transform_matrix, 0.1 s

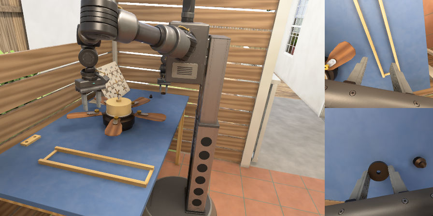R 182 -635 822, 0 -1 -100, 98 20 0, 40. L 424 349 1067, 0 0 -100, 65 76 0, 48. Base. Camera 80 1183 1436, 5 -92 -39, -100 -8 6
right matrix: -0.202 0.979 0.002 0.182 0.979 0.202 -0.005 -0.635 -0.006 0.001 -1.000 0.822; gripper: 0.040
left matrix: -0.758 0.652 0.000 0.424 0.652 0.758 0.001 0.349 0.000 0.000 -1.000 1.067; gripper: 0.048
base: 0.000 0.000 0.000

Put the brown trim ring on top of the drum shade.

right matrix: -0.203 0.979 -0.002 0.209 0.979 0.203 -0.003 -0.579 -0.003 -0.003 -1.000 0.842; gripper: 0.030
left matrix: -0.758 0.652 0.000 0.425 0.652 0.758 0.000 0.350 0.000 0.000 -1.000 1.066
